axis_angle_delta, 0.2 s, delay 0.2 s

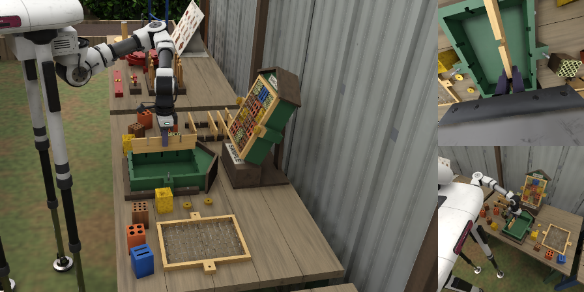R 453 -323 896, 0 0 -100, 32 95 0, 8. Base. Camera -198 -1605 1730, 49 71 -51, 84 -54 6

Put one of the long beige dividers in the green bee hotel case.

position: -0.2 -0.1 -1.1; rotation: 0.16 0.17 -0.97 0.9; gripper: 0.0
